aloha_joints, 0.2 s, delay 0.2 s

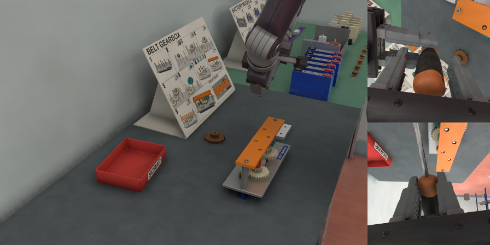R joints -4 19 39 97 69 43 -156, 423 -23 1081, 5 65 -76, -98 -11 -16, 27. L joints -5 13 43 104 90 44 -73, 418 4 1102, 19 -72 -67, 3 69 -73, 60. Torso joints 854. Base. Camera 127 1055 1541, 38 -79 -47, -90 -45 2
[-0.080, 0.227, 0.742, 1.811, 1.565, 0.775, -1.278, 0.64, -0.063, 0.338, 0.672, 1.695, 1.208, 0.756, -2.729, 0.28, 0.854, 0.000, 0.000, 0.000]

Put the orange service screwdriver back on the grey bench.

[0.011, 0.148, 0.671, 1.909, 1.383, 0.751, -1.165, 0.64, 0.033, 0.404, 0.643, 1.683, 1.116, 0.717, -2.581, 0.18, 0.855, 0.000, 0.000, 0.000]
